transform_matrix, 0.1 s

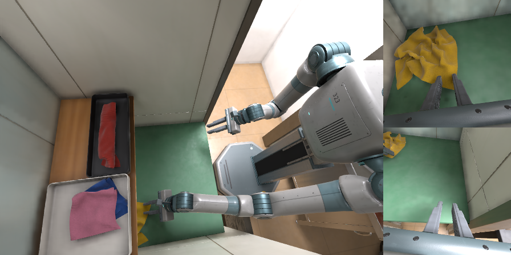R 464 -158 933, 67 -6 -74, -9 -100 0, 26. L 825 190 819, 67 0 -74, 0 -100 1, 28. Base. Camera 723 210 1850, -16 -38 -91, -98 14 12
right matrix: 0.741 -0.088 0.666 0.464 -0.068 -0.996 -0.056 -0.158 0.668 -0.003 -0.744 0.933; gripper: 0.026
left matrix: 0.738 -0.001 0.674 0.825 0.003 -1.000 -0.004 0.190 0.674 0.005 -0.738 0.819; gripper: 0.028
base: 0.000 0.000 0.000

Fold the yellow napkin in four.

right matrix: 0.741 -0.088 0.666 0.464 -0.068 -0.996 -0.056 -0.158 0.668 -0.004 -0.744 0.933
left matrix: 0.738 -0.001 0.675 0.824 0.003 -1.000 -0.004 0.190 0.675 0.005 -0.738 0.816
